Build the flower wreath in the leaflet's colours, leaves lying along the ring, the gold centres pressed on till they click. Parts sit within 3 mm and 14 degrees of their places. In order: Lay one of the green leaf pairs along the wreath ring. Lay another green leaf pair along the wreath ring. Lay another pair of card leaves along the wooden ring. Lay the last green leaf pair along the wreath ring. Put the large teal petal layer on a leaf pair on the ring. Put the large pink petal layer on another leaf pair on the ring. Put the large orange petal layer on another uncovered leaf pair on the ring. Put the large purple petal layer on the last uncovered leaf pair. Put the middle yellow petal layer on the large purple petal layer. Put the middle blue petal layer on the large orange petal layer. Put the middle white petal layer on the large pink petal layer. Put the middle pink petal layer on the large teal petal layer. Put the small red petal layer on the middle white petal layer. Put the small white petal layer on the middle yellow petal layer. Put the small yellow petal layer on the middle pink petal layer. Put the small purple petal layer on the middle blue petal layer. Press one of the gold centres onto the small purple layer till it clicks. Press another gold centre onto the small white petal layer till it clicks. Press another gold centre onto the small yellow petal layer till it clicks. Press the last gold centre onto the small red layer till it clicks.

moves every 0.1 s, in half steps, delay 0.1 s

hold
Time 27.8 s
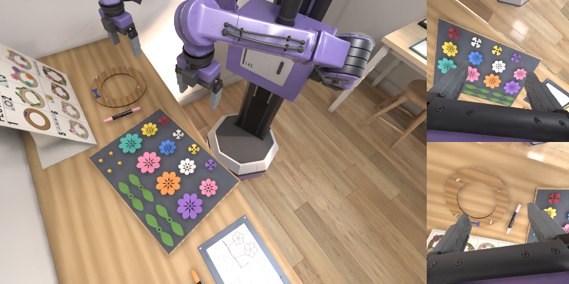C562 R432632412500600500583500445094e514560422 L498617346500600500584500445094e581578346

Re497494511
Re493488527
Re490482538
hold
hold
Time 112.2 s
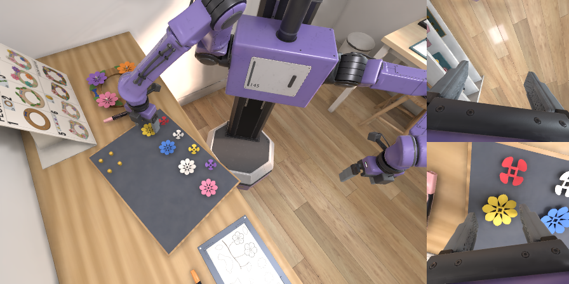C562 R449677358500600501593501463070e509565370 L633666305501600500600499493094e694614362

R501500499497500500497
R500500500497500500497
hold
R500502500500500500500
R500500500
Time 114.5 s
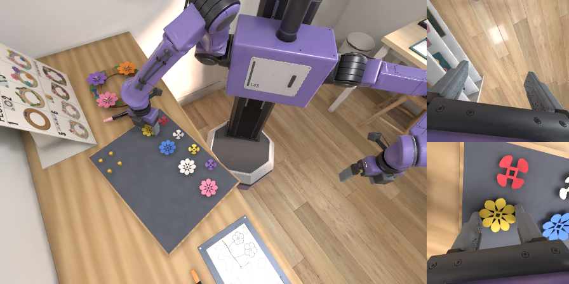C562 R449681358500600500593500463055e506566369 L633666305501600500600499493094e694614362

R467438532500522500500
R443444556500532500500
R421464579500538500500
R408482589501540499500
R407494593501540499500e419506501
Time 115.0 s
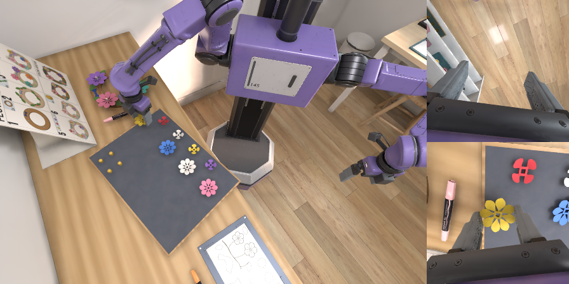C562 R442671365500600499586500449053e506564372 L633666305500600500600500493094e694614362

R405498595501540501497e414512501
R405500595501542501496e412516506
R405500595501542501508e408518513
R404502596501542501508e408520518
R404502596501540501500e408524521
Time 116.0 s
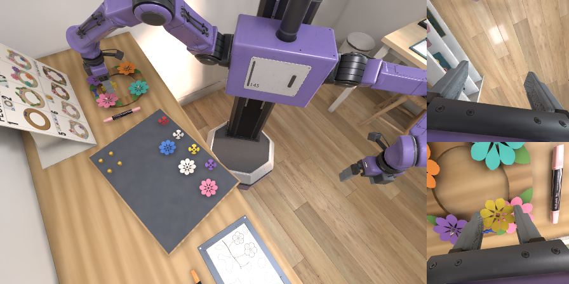C562 R402670404501600500543500410052e469571380 L633666305500600500600500493094e694614362

R412506585500536503500e424546545
R428510569500530503500
R446514551501524501500
R469512528
hold
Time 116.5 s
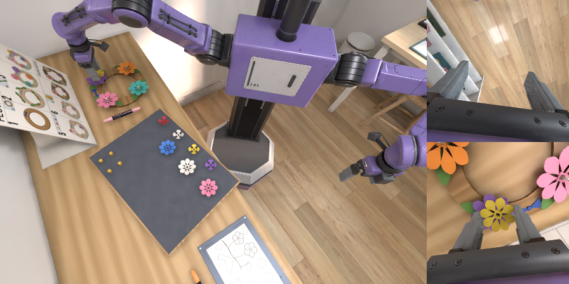C562 R386672420500600500519500402052e454579389 L633665305500600500600500493094e694614362

hold
hold
hold
hold
R496506501
R490510501
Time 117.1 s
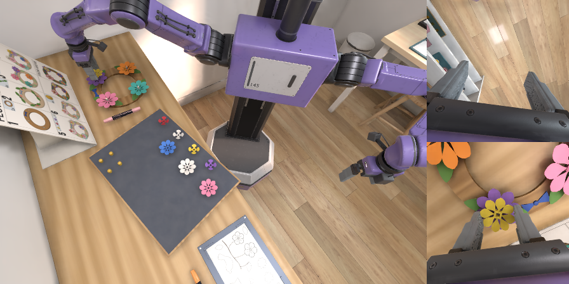C562 R384673421500600500517500401052e453581390 L633665305501600500600499493094e694614362

R490514501
R493516501
R497518500
R500518500
R500518500
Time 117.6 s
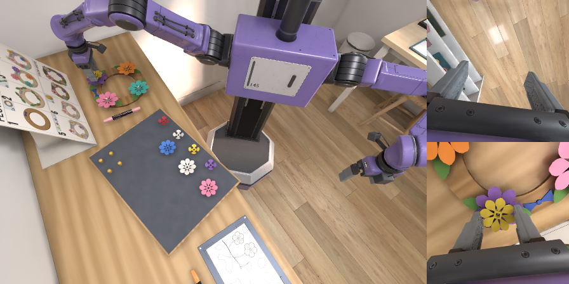C562 R382676422500600500517500401052e451583391 L633665305501600500600499493094e694614362

R500518500
hold
hold
R500504500500500500508
hold
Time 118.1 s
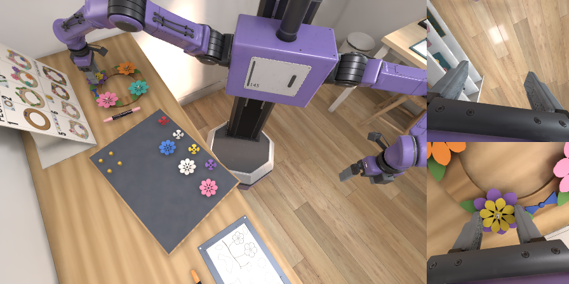C562 R382678422500600500517500401053e450584391 L633666305501600500600499493094e694614362

hold
R500498500500500500508
R500498500500500500508
hold
R500500500500500500508
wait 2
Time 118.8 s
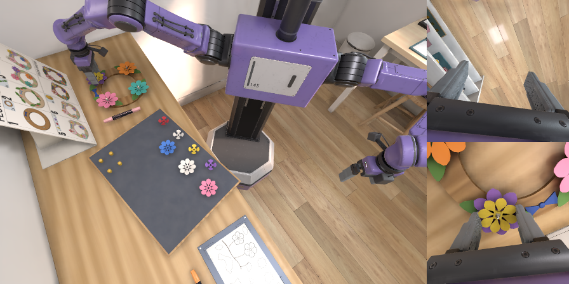C562 R382679422500600500517500401058e450584391 L633665305501600500600499493094e694614362

R500498500500500500510
R501494499
R508476492
R521458482
R547456456500496500500
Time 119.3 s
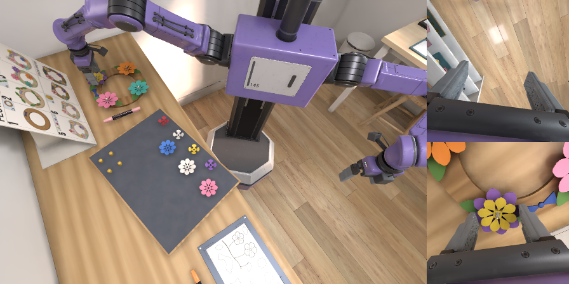C562 R383678421500600500517500401068e450583391 L633665305501600500600499493094e694614362

R572466431500494500500e569454445
R592482411500492500500e582456435
R599494404499492499500e588462435
R601500403499492499500
R601502403499492499500
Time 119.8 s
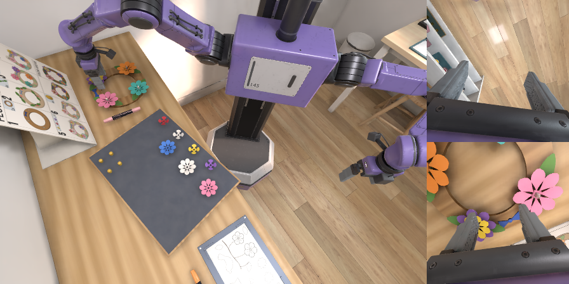C562 R397671408499600500520500402068e464574380 L633666305501600500600499493094e694614362

R601500403500492497500
R602500401500492497500
R602500401501492499500e603484459
R602502401500492500500e606490462
R601502403499492499500e608494469
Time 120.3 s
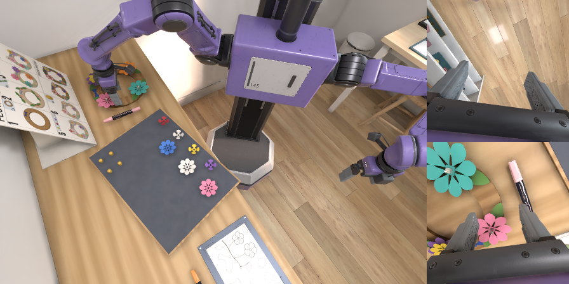C562 R417671388499600500526500403068e485569371 L633665305501600500600499493094e694614362

R601502403499492499500e606498479
R601500403499492499500e605500486
R601500403499492499500e603500496
R602500401499492499500e589492516
R602502401500492497500e569480535
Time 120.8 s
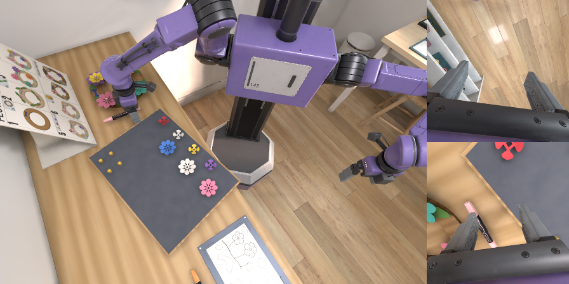C562 R438671368499600500531501405068e508568366 L633665305501600500600499493094e694614362

R601502403500492497500e551472548
R601502403499492499500e532472550
R596508404499492499500e516474544
R589518411499492499500e497480531
R569530431e476486516
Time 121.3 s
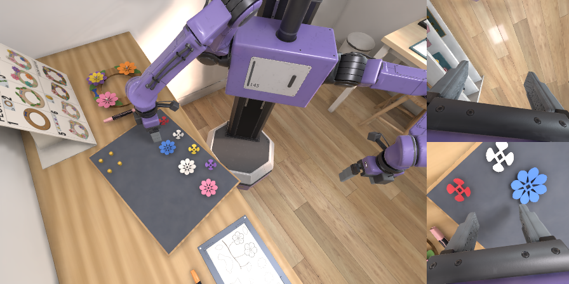C562 R459672348499600501536501407068e519564374 L633665305501600500600499493094e694614362

R547536453499496499500e466492503
R524528473
hold
hold
hold
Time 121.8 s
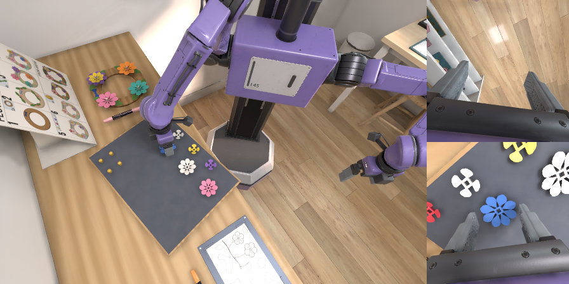C562 R469678339500600501539501408068e515563375 L633665305501600500600499493094e694614362

hold
hold
R500512500
R500524500500498500497
R500524500
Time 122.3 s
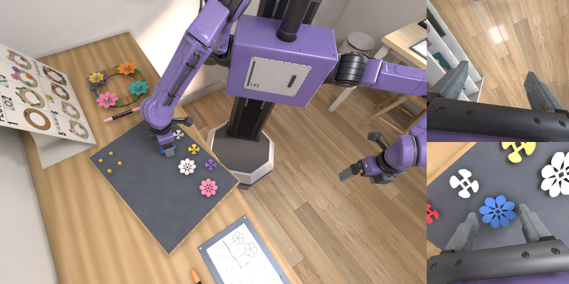C562 R469679338500600500539500408068e514563375 L633665305501600500600499493094e694614362

R500516500500500500497
hold
R500502500500500500497
R500500500
R500500500500500500497
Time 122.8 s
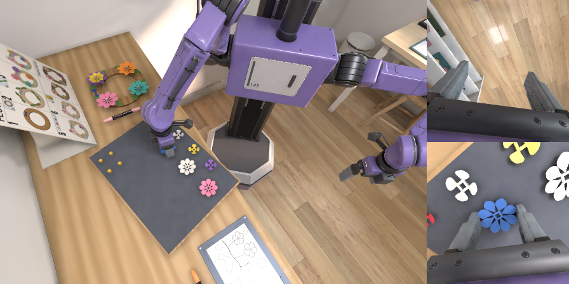C562 R469681338500600501539501408060e513564373 L633665305501600500600499493094e694614362

hold
hold
R500500500499500501497
hold
hold
R500500500499500499497
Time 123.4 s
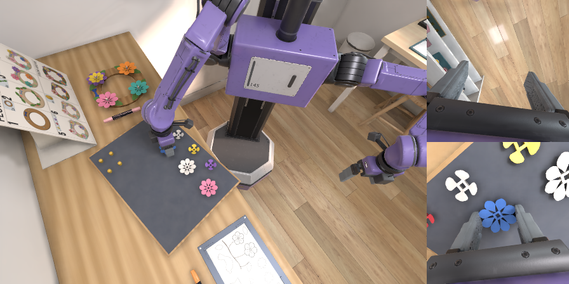C562 R469681338499600500539500408056e513564373 L633666305501600500600499493094e694614362

hold
hold
R496474504500504500500
R489452514500508500497
R469440542500518500500
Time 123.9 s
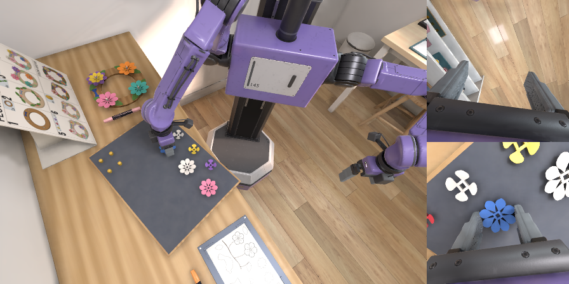C562 R469681338500600500539500408054e513563374 L633666305501600500600499493094e694614362

R450446572500526500500
R433464595500530500500
R426482605501532499500
R423494610503534500500
R425498612503534500500e462494510
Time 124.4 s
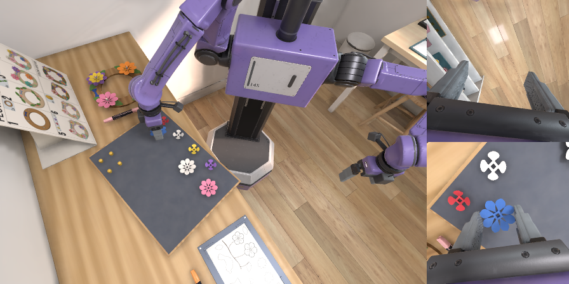C562 R459671352500600499523499403053e512559382 L633666305501600500600500493094e694614362

R426500613501534501500e460496506
R426500616501534501500e460504494
R428502617501534501500e459510482
R428502617501534501500e452514477
R431500617501534501500e442512484
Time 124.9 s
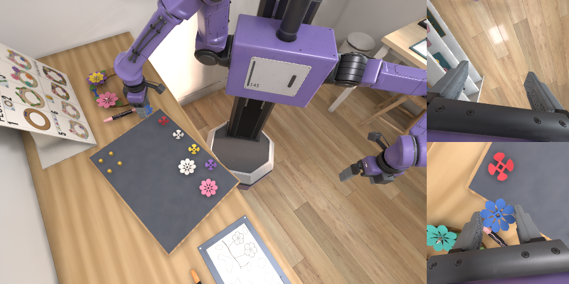C562 R443671375501600499499499400053e503558384 L633666305500600500600500493094e694614362

R432500619501532501500e435516483
R433500620501532501500e428516493
R435500622501532501500
R436500623503534500500
R439500626504534501500
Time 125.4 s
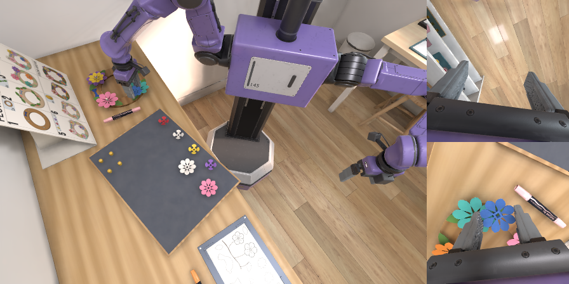C562 R429671399501600499475499403053e490561382 L633666305500600500600500493094e694614362

R442500626504534501500e419522527
R448502626501534501500e419528521
R452502624501532501500
R457504619501530501500
R466510596501524501500e438530528
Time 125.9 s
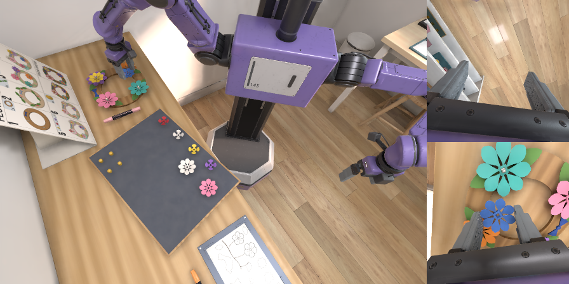C562 R418671425501600499453499412053e473565388 L633666305500600500600500493094e694614362

R477514571501520501500e449532511
R487514541
hold
hold
hold
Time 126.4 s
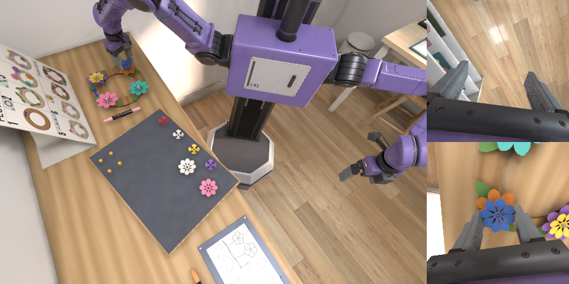C562 R413673439500600499442500419053e463570392 L633666305501600500600499493094e694614362

hold
hold
R496504504
R494508508
R494512508
R497516506
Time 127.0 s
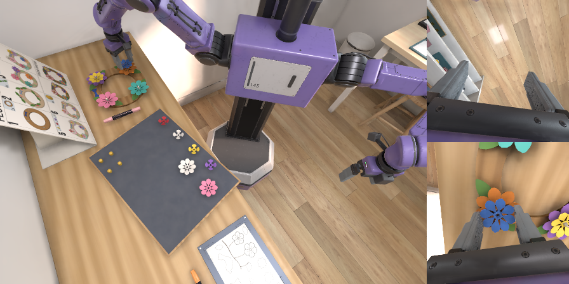C562 R412674439500600500442500419053e462570393 L633666305501600500600499493094e694614362

R499518501
R500518500
R500518500
R500518500
hold
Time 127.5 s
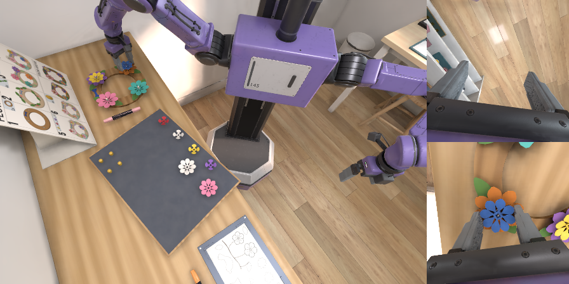C562 R412677440500600500442500419053e460571394 L633666305501600500600499493094e694614362

R500508500
hold
hold
R500500500500500500508
R500500500500500500508
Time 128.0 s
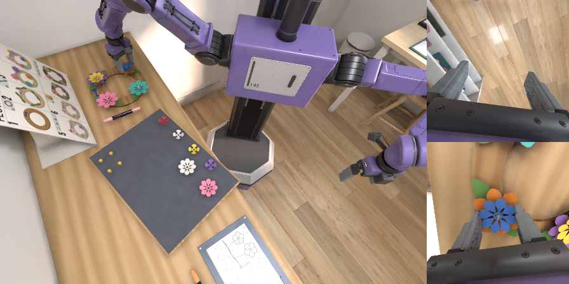C562 R412679440500600500442500419055e460572394 L633666305501600500600499493094e694614362

hold
R500500500500500500508
hold
hold
R500498500500500500510
R501494499
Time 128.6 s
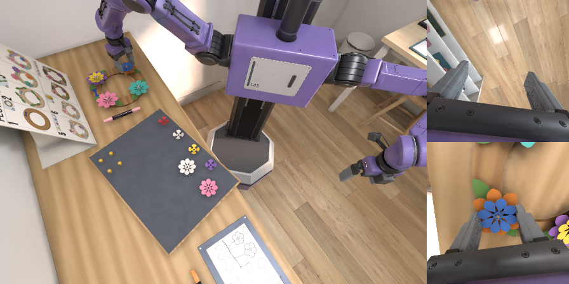C562 R412679440500600500442500419068e459572394 L633665305501600500600499493094e694614362

R503474489500496500500
R510456473500492500500
R521456439500486500500
R534468404500480500500e569474439
R544484380500474500500e578478431
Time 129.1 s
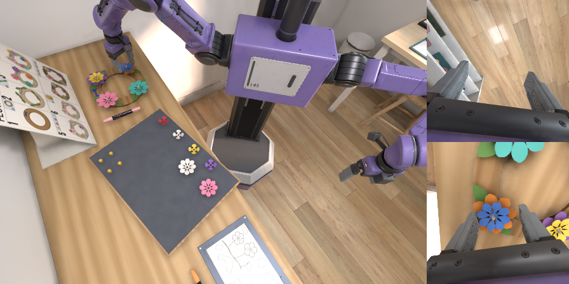C562 R414673434500600500446500416068e464569391 L633665305501600500600499493094e694614362

R550494371501472499500
R554498370501472499500
R557500373500472500500
R560500373499472499500
R562500373499472499500
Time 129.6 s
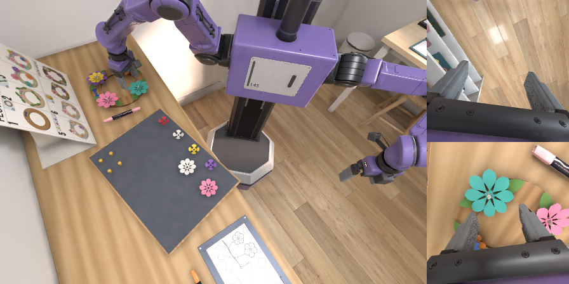C562 R424671408499600501463501407068e482565378 L633665305501600500600499493094e694614362

R564500374499472499500e595498465
R567500374499472499500e595502470
R569500377499472499500e595506476
R572500377499472499500e593506486
R574500378499472499500e591508492
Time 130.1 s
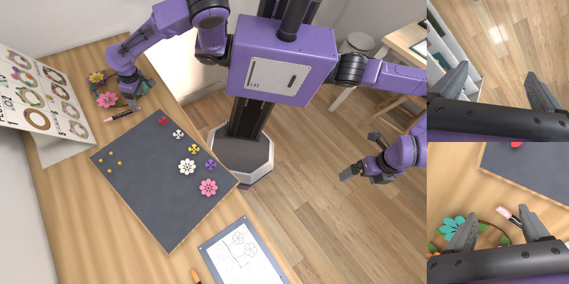C562 R438671382499600501483501402068e502565371 L633666305501600500600499493094e694614362

R577502381499472499500e579502506
R581502383499472499500e561490527
R582500384499472499500e540478542
R584498386497472497500e520472548
R584498386496472499500e504474547
